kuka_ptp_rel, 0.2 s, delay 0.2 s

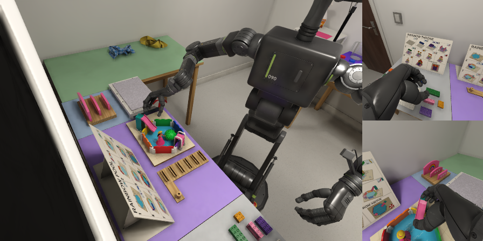R joints -25 58 9 125 11 -73 121, 381 -463 168, 56 14 -81, 21 -98 -3, 61, tips 15 9 124, 21 85 125, 4 85 126, -13 86 121, -27 86 109. L joints 42 70 -48 115 58 -42 75, 487 241 264, 16 -62 -76, -97 -26 0, 18, tips 15 -30 125, 21 -63 125, 4 -63 126, -12 -63 122, -27 -65 109. Torso joints 383. Base. Camera 965 70 884, -61 -38 -70, -58 81 8

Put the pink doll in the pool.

R: PTP_REL {A1 -5.82, A2 -0.80, A3 7.92, A4 -1.93, A5 6.96, A6 6.29, A7 -7.94}
R: GRIP(62.1)
L: GRIP(17.2)
